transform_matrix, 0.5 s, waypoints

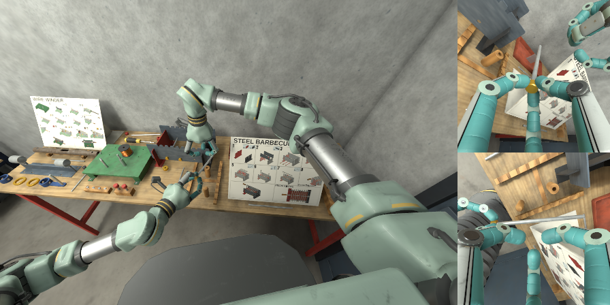R 549 16 1071, 1 0 -100, 40 -92 0, 24, tips 0 -20 132, 17 10 133, -17 10 132. L 481 56 1012, 80 -55 -24, 20 -13 97, 10, tips 0 11 145, 12 -8 145, -12 -8 145. Base. Camera 106 -12 1522, 68 -12 -72, -16 -99 0
right matrix: 0.916 0.400 0.007 0.549 0.400 -0.916 0.001 0.016 0.006 0.002 -1.000 1.071; gripper: 0.024; thumb: 0.000 -0.020 0.132; index: 0.017 0.010 0.133; middle: -0.017 0.010 0.132
left matrix: 0.560 0.199 0.804 0.481 0.828 -0.127 -0.545 0.056 -0.007 0.972 -0.236 1.012; gripper: 0.010; thumb: 0.000 0.011 0.145; index: 0.012 -0.008 0.145; middle: -0.012 -0.008 0.145
base: 0.000 0.000 0.000

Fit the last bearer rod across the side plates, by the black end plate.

right matrix: 0.916 0.402 0.008 0.549 0.402 -0.916 0.003 0.016 0.008 0.001 -1.000 1.070; index: 0.018 0.010 0.132; middle: -0.018 0.011 0.132
left matrix: 0.423 0.165 0.891 0.460 0.906 -0.080 -0.415 0.120 0.003 0.983 -0.184 0.987; gripper: 0.037; thumb: 0.000 -0.019 0.122; index: -0.025 0.014 0.108; middle: 0.028 0.013 0.106
base: 0.000 0.000 0.001
